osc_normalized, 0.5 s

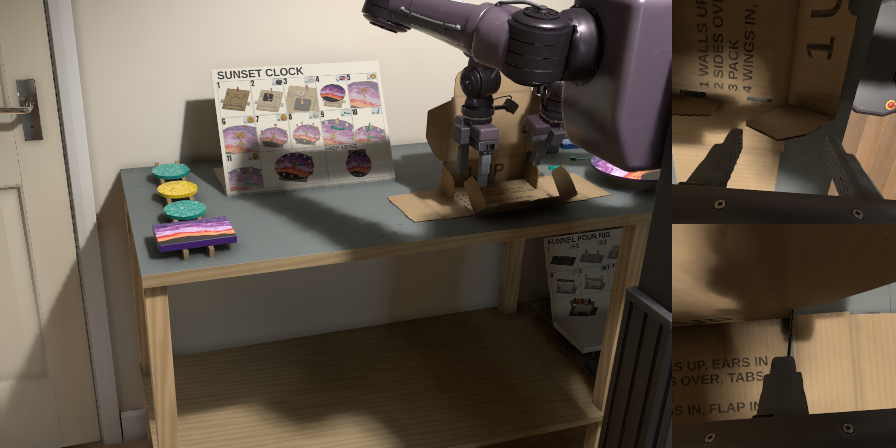R 561 -115 74, 35 2 -94, 6 -100 0, 0. L 449 111 98, 0 -1 -100, -100 -7 0, 73. Base. Camera -997 885 695, 87 -28 -41, -30 -95 2

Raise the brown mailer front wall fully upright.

[0.000, 0.000, 0.000, 0.000, 0.000, 0.000, 0.98, 0.220, 0.021, -0.038, 0.007, 0.000, 0.002, -0.33, 0.000, 0.000, 0.000]
